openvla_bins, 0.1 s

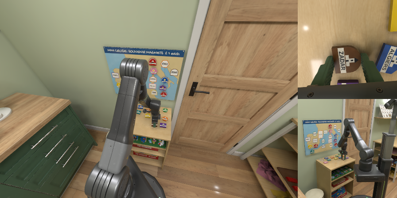R 50 216 875, 0 77 64, 9 -64 77, 46. Base. Head -40 40. Camera 742, 0 -77 -64

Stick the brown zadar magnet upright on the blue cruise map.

127 123 124 136 131 126 84 128 128 128 128 128
